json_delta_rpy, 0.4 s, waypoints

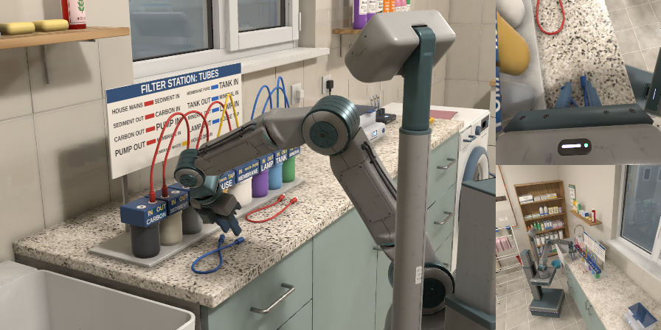R 475 238 942, 24 -52 -82, -91 -41 0, 26. Base. Camera -929 883 1523, 86 -43 -26, -45 -89 -2

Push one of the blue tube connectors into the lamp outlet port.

{"arm": {"position": {"x": 0.0, "y": 0.2, "z": 13.9}, "grip": 0.41}}
